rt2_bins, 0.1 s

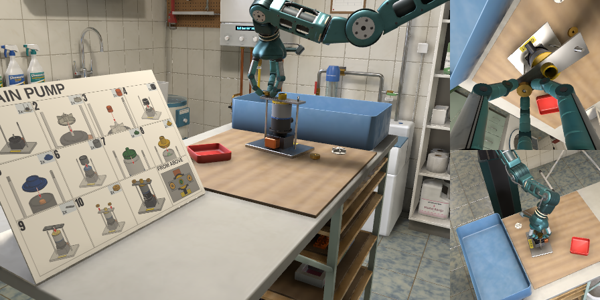R 604 169 176, 0 0 -100, -39 92 1, 27, tips 0 -22 152, 18 11 153, -19 11 152. Base. Camera -196 1160 371, 67 -68 -29, -71 -70 2

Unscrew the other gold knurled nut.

0 128 127 128 127 127 116 218 128 126 128 126 127 128 130 126 128 128 128 128
